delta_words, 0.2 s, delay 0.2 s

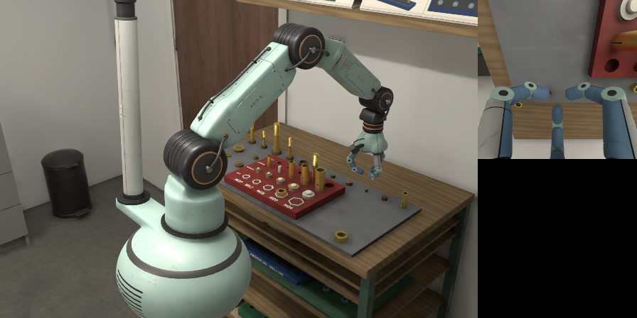R 381 745 1394, 0 100 0, -19 0 98, 28, tips 0 -22 133, 19 11 133, -19 11 133. Base. Camera 1681, -1 44 90, 100 3 0

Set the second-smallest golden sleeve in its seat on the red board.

R right 88 down 15 near 26 tipaway 0 close 1t500500499i500500500m500500500
